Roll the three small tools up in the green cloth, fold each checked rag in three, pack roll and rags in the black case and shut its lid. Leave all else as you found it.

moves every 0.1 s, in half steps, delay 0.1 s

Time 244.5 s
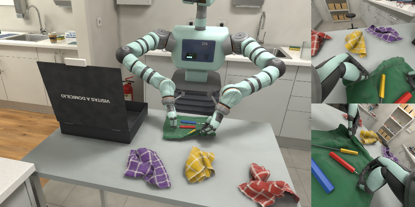C526 R521645494514599500498500400000t515533591i516544592m506538553e457573555 L549636471442576529508469595000t508465605i514458605m505462553e638578519

R507496522500510500500
R507498522500510500500
R507498520500510500500
R507498520500510500500
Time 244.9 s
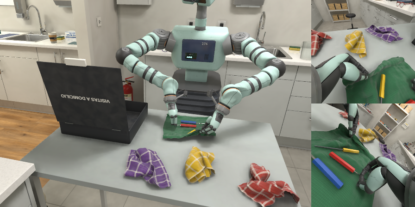C526 R522645498513599499490500400000t515533591i516544592m506538553e457574556 L549636471442576529508469595000t508465605i514458605m505462553e638578519

R507498518500508500500
R505496514500506500500
R503496512500504500500
R503498510500504500500
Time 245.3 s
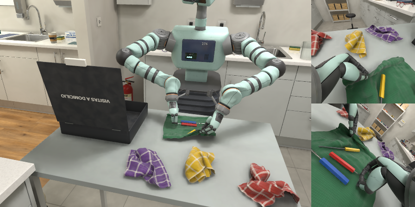C526 R524645501513599498485500401000t515533591i516544592m506538553e457575556 L549636471442576529508469595000t508465605i514458605m505462553e638578519

hold
hold
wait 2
R500496504500502500500e504494496
R502498508
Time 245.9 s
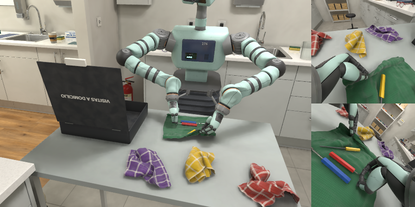C526 R524645501513599498484500401000t515533591i516544592m506538553e458575555 L549636471442576529508469595000t508465605i514458605m505462553e638578519

R501498510500502500500
R501498510
R501498510500504502500
R501498510
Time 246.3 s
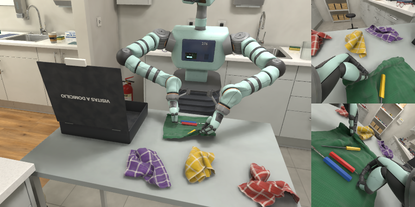C526 R524645503513599498482500402000t515533591i516544592m506538553e458575555 L549636471442576529508469595000t508465605i514458605m505462553e638578519

R503498512500502500500
R501498510500504500500
R502498508
R502498508
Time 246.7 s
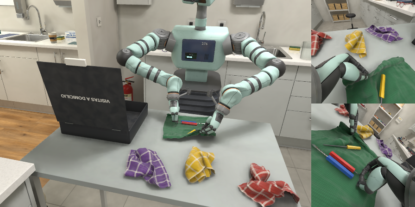C526 R524645505513599497479500402000t515533591i516544592m506538553e458576555 L549636471442576529508469595000t508465605i514458605m505462553e638578519

hold
hold
hold
Rt500502499i500497499
Rt501500500i500499500
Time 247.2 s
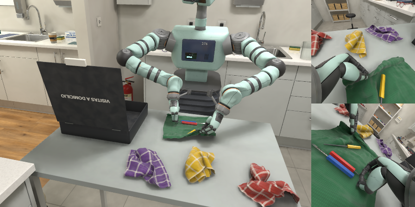C526 R525645505513599497479500402000t515533591i516544592m506538553e458576555 L549636471442576529508469595000t508465605i514458605m505462553e638578519

Rt500499500i500501500
Rt500498500i500502500
Rt500497500i500503500
Rt500496500i500506500m500500501
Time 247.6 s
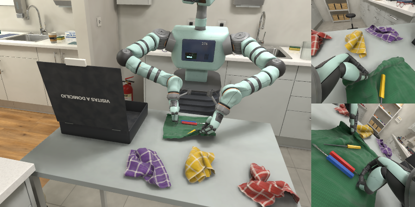C526 R525645505513599497479500402000t515531591i516545592m506538553e458576555 L549636471442576529508469595000t508465605i514458605m505462553e638578519

Rt500493500i499508499m500499505
Rt500496500m500498506
Ri499504500m500499506
Rm500500505
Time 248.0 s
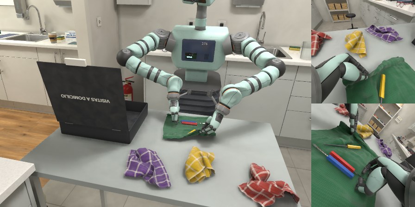C526 R525645505513599497479500402007t515526591i515553591m506536558e458576555 L549636471442576529508469595000t508465605i514458605m505462553e638578519

hold
R500496504
R500494504
R502494502
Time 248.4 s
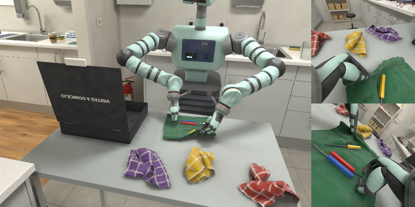C526 R524645506513599497479500402007t515525591i515554592m506536562e458576556 L549636471442576529508469595000t508465605i514458605m505462553e638578519

R502492502
R500488502
R500484502
R500478502
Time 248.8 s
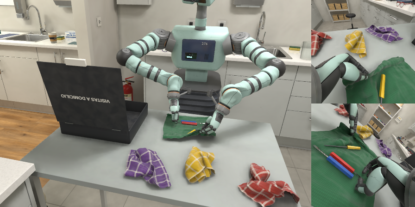C526 R525644506513599498479500402007t515525591i515554592m506537562e458575555 L549636471442576529508469595000t508465605i514458605m505462553e638578519

R500472502
R500468500
R502472502
hold
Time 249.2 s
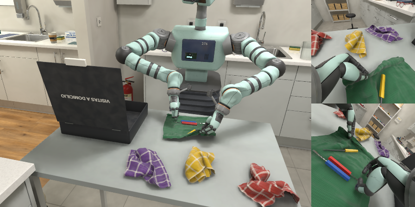C526 R525638506513599497479500402007t515525591i515554592m506537562e457571555 L549636471442576529508469595000t508465605i514458605m505462553e638578519

R500496502500502500500
hold
hold
R502494498500496500500t499496500i499503500
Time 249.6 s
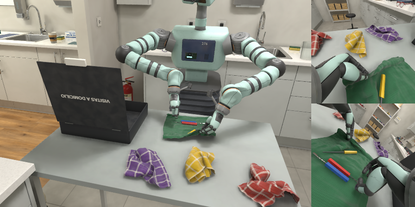C526 R525637506513599497479500402007t515525591i515554592m506537562e457571555 L549636471442576529508469595000t508465605i514458605m505462553e638578519

R504492496500492500500
R504490492500488500500
R507490490500484500500
R511488489500480498500e500486498
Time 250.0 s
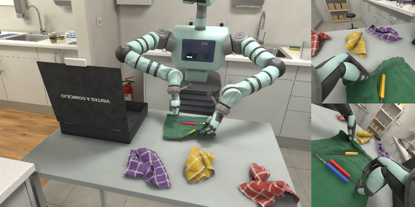C526 R526636504513599499486500401012t514522591i514557592m506537562e457570555 L549636471442576529508469595000t508465605i514458605m505462553e638578519

R513484485500476498500
R513484483498474500500
R513486483498474500500
R511486483500476500500
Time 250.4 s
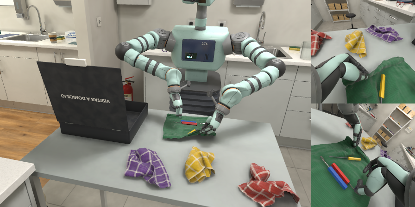C526 R528634500513599501504500400013t514522591i514557592m506537562e457567555 L549636471442576529508469595000t508465605i514458605m505462553e638578519

R513486483500476500500
R515490485500474498500
R515496485500474498500
R513500483500476500500
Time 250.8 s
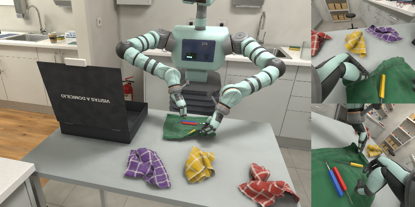C526 R531632496513599504524501403013t514522591i514557592m506537562e459565553 L549636471442576529508469595000t508465605i514458605m505462553e638578519

R515504481498476500500
R517506483500474500500
R517508483500474500500
R517508483500476500500
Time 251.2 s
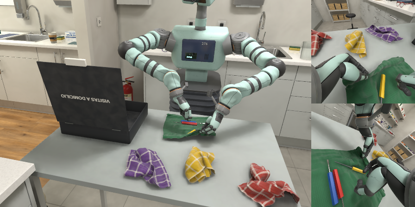C526 R535634492512599507543501410013t514522591i514557592m506537562e463565550 L549636471442576529508469595000t508465605i514458605m505462553e638578519

R515508483500476500500
R517508483498476500500
R517508483498476500500
R513506485498478500500
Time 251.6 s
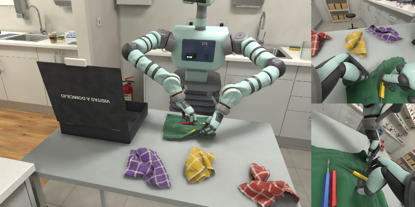C526 R538636487511599509559501419013t514522591i514557592m506537562e468568548 L549636471442576529508469595000t508465605i514458605m505462553e638578519

R511506489500482500500
R508502492500486500500e518514493
R506500496498490500500
hold
